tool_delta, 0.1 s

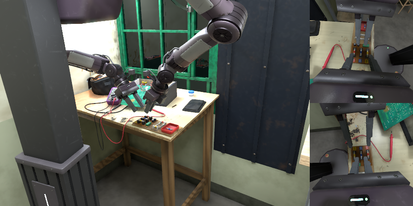R -51 432 1002, -40 87 30, 59 -1 80, 14. L -100 432 1036, 52 77 -37, -59 0 -81, 46. Base. Camera 509, -2 37 93, 100 5 0

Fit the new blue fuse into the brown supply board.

R499500495500500500500 L500500493500500500500 B500500500
